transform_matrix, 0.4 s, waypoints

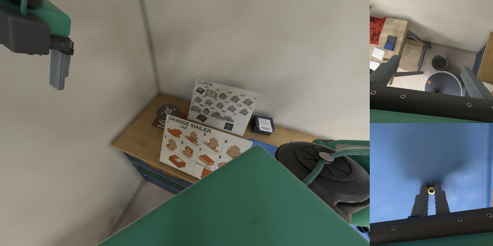R 52 -730 17, 0 0 -100, 54 -84 0, 12. L 379 99 619, 10 59 -80, 64 -66 -40, 110. Base. Head -30 49. Camera 120 -42 716, 57 -33 -75, -50 -87 0
right matrix: 0.843 0.539 -0.004 0.052 0.539 -0.843 -0.002 -0.730 -0.004 0.000 -1.000 0.017; gripper: 0.012
left matrix: 0.761 0.641 0.097 0.379 0.477 -0.655 0.586 0.099 0.439 -0.399 -0.805 0.619; gripper: 0.110
base: 0.000 0.000 0.000
head: -0.520 0.851

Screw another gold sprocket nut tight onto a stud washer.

right matrix: 0.840 0.542 -0.005 0.052 0.542 -0.840 0.000 -0.730 -0.005 -0.002 -1.000 0.041; gripper: 0.007
head: -0.518 0.851
